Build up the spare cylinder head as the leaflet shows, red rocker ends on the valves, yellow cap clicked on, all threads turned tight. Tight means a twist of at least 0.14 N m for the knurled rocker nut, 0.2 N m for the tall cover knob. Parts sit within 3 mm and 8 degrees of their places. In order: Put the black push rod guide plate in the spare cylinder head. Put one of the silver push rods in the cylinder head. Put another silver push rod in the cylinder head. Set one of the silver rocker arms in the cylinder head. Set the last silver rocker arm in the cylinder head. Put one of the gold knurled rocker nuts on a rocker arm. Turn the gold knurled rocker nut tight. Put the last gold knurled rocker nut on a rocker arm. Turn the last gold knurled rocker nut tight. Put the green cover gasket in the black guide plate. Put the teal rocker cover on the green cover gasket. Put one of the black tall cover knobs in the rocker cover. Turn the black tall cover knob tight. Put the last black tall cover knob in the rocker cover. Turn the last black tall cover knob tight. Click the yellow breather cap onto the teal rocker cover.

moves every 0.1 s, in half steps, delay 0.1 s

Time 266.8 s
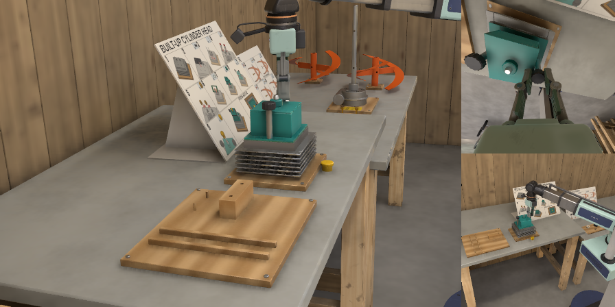C519 R529573570501600500511500599022e552520577

R500500500500636500500
R500500500500648500500
R500500500500652500500
R500500502502654500500
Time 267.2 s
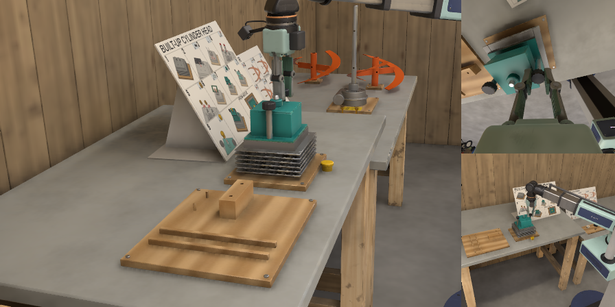C519 R529573570501600500565500576022e552520577

R500500502502654500500
R500500502502656500500
R502500502502656500500
R502500502502656500500
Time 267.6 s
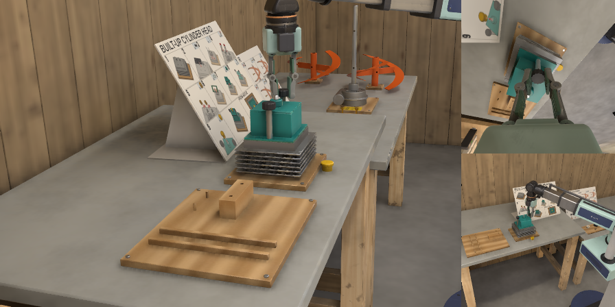C519 R529573569500600500600500493022e552520577

R502500502502656500500
R502500502502654500500
R502500502502654500500
R502500502502654498500
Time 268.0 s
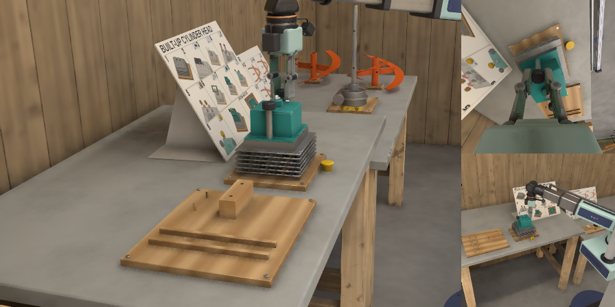C519 R528574570500600500562500421022e552520577

R502500502502656498500
R504500502502656498500
R504500500502656500500
R504500500502656500500
